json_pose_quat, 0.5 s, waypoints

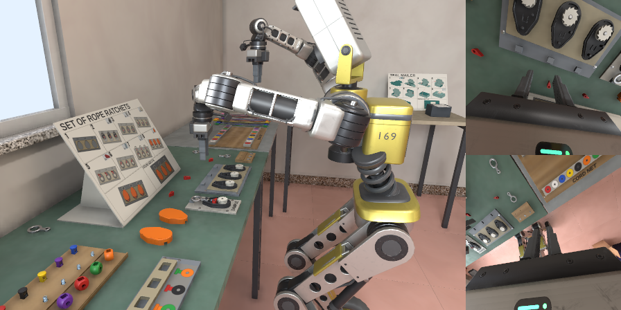R 391 -329 314, 0 0 -100, -27 -96 0, 15. L 494 28 83, 0 0 -100, -21 98 0, 40. Base. Camera 89 1001 425, 28 -91 -31, -96 -29 0
{"right": {"position": [0.391, -0.329, 0.314], "rotation": [0.001, -0.991, 0.134, 0.002], "gripper": 0.015}, "left": {"position": [0.494, 0.028, 0.083], "rotation": [0.001, 0.103, -0.995, 0.001], "gripper": 0.040}, "base": [0.000, 0.000, 0.000]}

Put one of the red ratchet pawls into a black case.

{"left": {"position": [0.554, 0.072, 0.046], "rotation": [0.001, 0.067, -0.998, -0.001]}}
